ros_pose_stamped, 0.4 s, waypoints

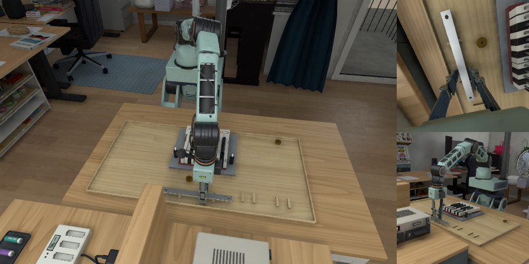R 666 158 36, 0 0 -100, -100 1 0, 34. Base. Camera 1160 209 779, -73 -10 -68, -15 99 0
pose: {position: {x: 0.6657, y: 0.1585, z: 0.0361}, orientation: {x: 0.704, y: -0.711, z: 0.001, w: 0.002}}
gripper: {position: 0.0338}
base: {forward: 0.0000, left: 0.0000, turn_left: 0.000}

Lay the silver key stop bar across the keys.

pose: {position: {x: 0.6657, y: 0.1584, z: 0.0363}, orientation: {x: 0.704, y: -0.711, z: -0.002, w: 0.000}}
gripper: {position: 0.0000}
base: {forward: 0.0000, left: 0.0002, turn_left: 0.000}
